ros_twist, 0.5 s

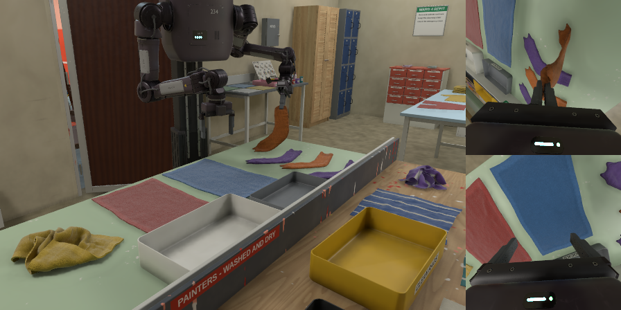R 367 -75 211, 0 0 -100, 0 100 0, 110. L 138 404 229, 36 -37 -86, -50 71 -51, 4. Base. Camera 1564 -671 562, -83 46 -31, 49 87 0

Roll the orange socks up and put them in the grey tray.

right_twist: {linear: {x: 0.000, y: 0.000, z: 0.000}, angular: {x: 0.00, y: 0.00, z: 0.00}}
right_gripper: {position: 0.110}
left_twist: {linear: {x: 0.132, y: -0.007, z: 0.132}, angular: {x: -0.20, y: -0.24, z: 0.06}}
left_gripper: {position: 0.004}
cmd_vel: {linear: {x: 0.000, y: 0.000}, angular: {z: 0.000}}
